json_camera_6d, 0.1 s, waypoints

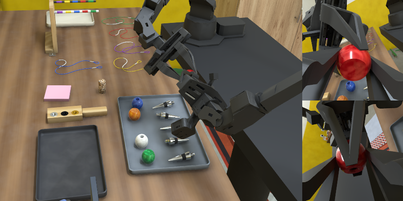R 99 -65 969, 62 72 -32, -67 69 25, 34. L 95 -62 969, -33 -56 76, 68 42 60, 31. Camera 694, 6 -81 -58
{"right": {"position": [0.099, -0.065, 0.969], "rotation": [-0.402, -0.055, -0.914, -0.673, 0.695, 0.254], "gripper": 0.034}, "left": {"position": [0.095, -0.062, 0.969], "rotation": [0.653, -0.717, -0.242, 0.682, 0.419, 0.599], "gripper": 0.031}}

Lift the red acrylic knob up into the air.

{"right": {"position": [0.099, -0.065, 0.969], "rotation": [-0.398, -0.060, -0.916, -0.674, 0.696, 0.247], "gripper": 0.049}, "left": {"position": [0.096, -0.062, 0.969], "rotation": [0.658, -0.714, -0.239, 0.677, 0.422, 0.604], "gripper": 0.027}}
